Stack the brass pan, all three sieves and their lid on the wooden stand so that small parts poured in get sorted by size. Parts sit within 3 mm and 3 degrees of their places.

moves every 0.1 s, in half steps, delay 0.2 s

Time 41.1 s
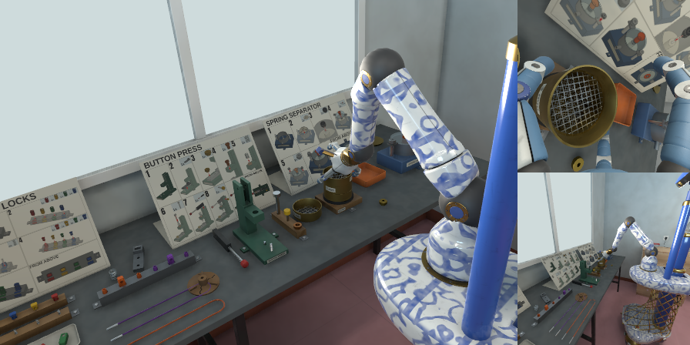C528 R545672573481560577578462549129t500427646i563536647m437536647e559565481

R499444480
R493436475494500500500
R468446466485500505500t500499500
R447462458475502507500
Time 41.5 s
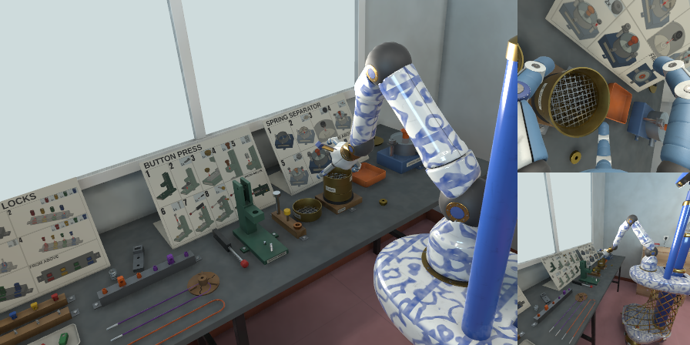C528 R545662570481561577578462549130t500427646i563536647m437536647e564557473

R435482450469508505500
R431498442466514502500
R437514439470520497500
R447524442477524490500
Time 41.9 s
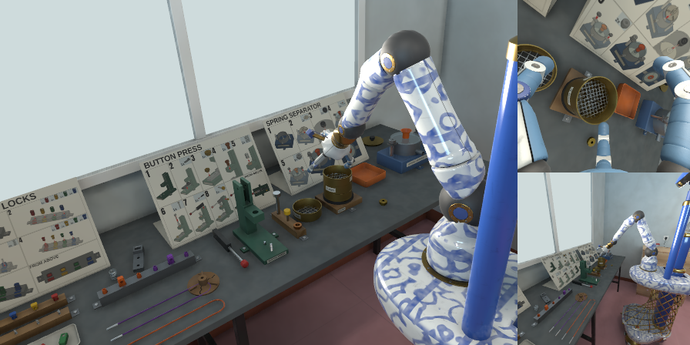C528 R535656562480572567581474552130t500426646i563536647m436536647e565553465

R459530453489530488500e397550435
R467530465502532486500e395564431
R475526477512530487500
R478522486518526489500
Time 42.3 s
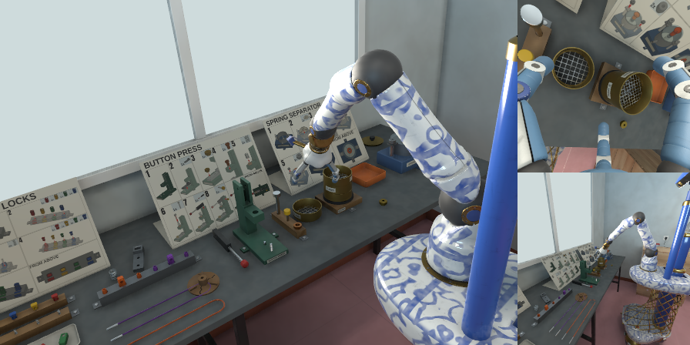C528 R524661549495583556589478541130t500426646i563536647m436536647e547560452

R484516491515520492500
R490510494511512494500
R497506497505506497500
R499502499503502500500
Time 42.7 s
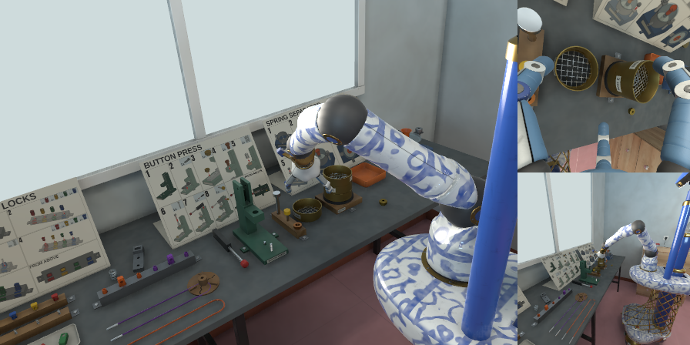C528 R519665545513576563593468520130t500426646i563536647m436536647e529576438

hold
hold
R498516511
R496532523
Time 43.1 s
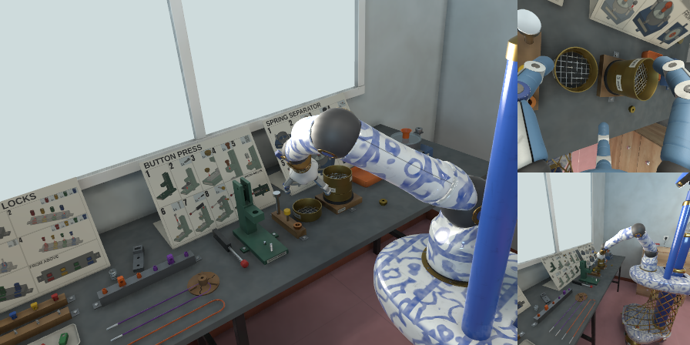C528 R518666544515574565593466517130t500426646i563536647m436536647e526579435

R495546530
R496554531500498500500
R499556531
R499554528
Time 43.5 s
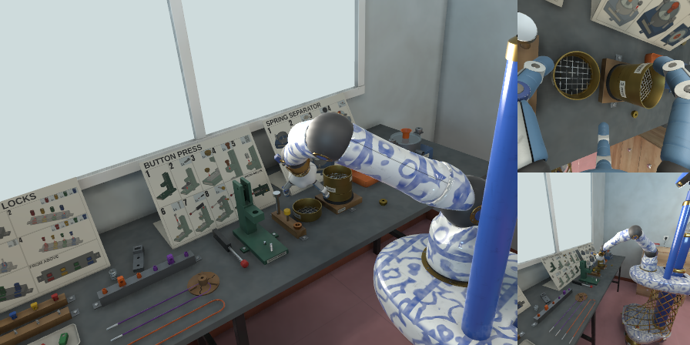C528 R517672549515574565593466517130t500426646i563536647m436536647e523584440

R499550526
R498544523
R498536517
R501530511
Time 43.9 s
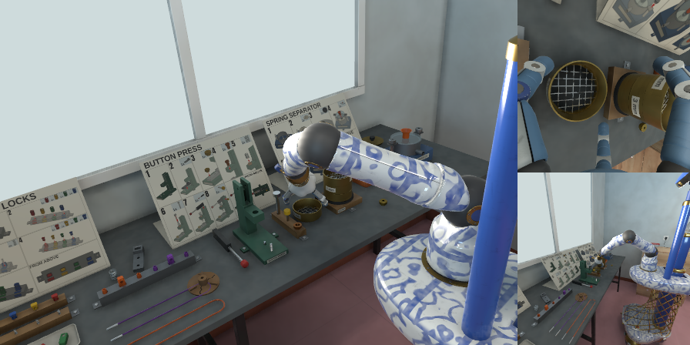C528 R517684555515574565592466517130t500426646i563536647m436536647e519592448

R500526508
R503522508
R503512503
hold
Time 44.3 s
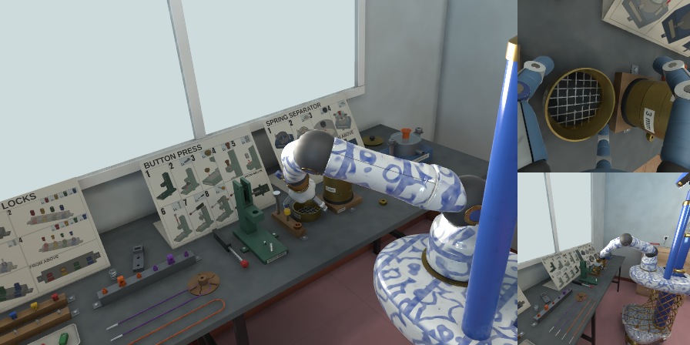C528 R517692558515574565592466517130t500426646i563536647m436536647e518598453

R500500500500502500500
Rt500504500i498499500m503499500
R500500500500500500500t500509500i493496500m508496500
Rt500512500i490494500m510494500
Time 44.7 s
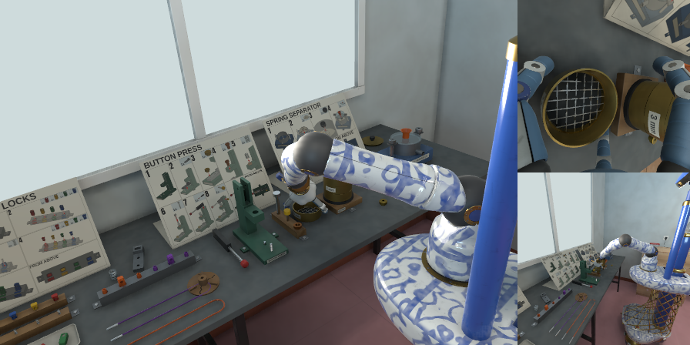C528 R517694559515574565593466517130t500426646i563536647m436536647e517599453

Rt500507502i490494502m510494502
Rt500516502i476486502m524486502
Rt500530500i462478496m541476496
R500498500t500534497i461478492m542473493
